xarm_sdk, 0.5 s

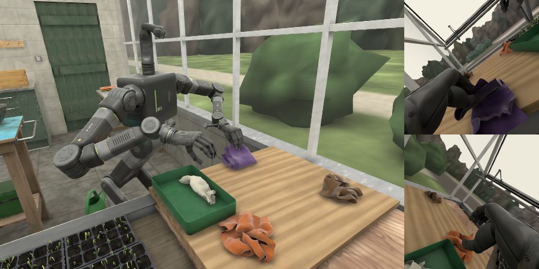R 450 -298 994, 57 8 -82, 82 9 57, 50, tips 15 14 124, 21 79 125, 4 79 126, -12 80 122, -27 81 109. L 426 125 854, 48 -34 -81, -67 46 -59, 0, tips 15 -38 125, 22 -52 126, 3 -50 126, -13 -47 122, -28 -49 110. Base. Camera 779 -998 1379, -41 84 -36, 90 43 -4
right.set_servo_cartesian([450.1, -298.5, 994.2, 145.2, -0.6, 96.8])
right.set_gripper_position(443)
right.move_thumb(14.9, 14.2, 124.3)
right.move_index(21.2, 79.2, 125.3)
right.move_middle(3.5, 79.3, 125.7)
right.move_ring(-12.2, 80.1, 122.0)
right.move_little(-27.2, 81.3, 109.1)
left.set_servo_cartesian([426.4, 125.4, 853.6, -144.0, -0.1, -124.7])
left.set_gripper_position(0)
left.move_thumb(15.4, -38.3, 125.4)
left.move_index(22.2, -51.9, 126.0)
left.move_middle(2.9, -50.1, 126.3)
left.move_ring(-12.6, -46.8, 122.0)
left.move_little(-28.0, -49.2, 109.6)
base.move(0.0, 0.0, 0.0)

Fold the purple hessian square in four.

right.set_servo_cartesian([449.8, -298.3, 994.3, 145.3, -0.6, 96.8])
right.set_gripper_position(444)
right.move_thumb(15.0, 13.9, 124.2)
right.move_index(21.2, 79.2, 125.2)
right.move_middle(3.6, 79.3, 125.6)
right.move_ring(-12.2, 80.3, 122.0)
right.move_little(-27.1, 81.5, 109.0)
left.set_servo_cartesian([417.4, 130.6, 844.5, -140.1, 0.2, -125.4])
left.move_thumb(15.9, -54.0, 120.0)
left.move_index(20.6, -42.3, 122.3)
left.move_middle(3.9, -44.3, 123.4)
left.move_ring(-12.6, -47.6, 121.9)
left.move_little(-27.9, -49.2, 109.6)
base.move(0.0, 0.2, 0.0)
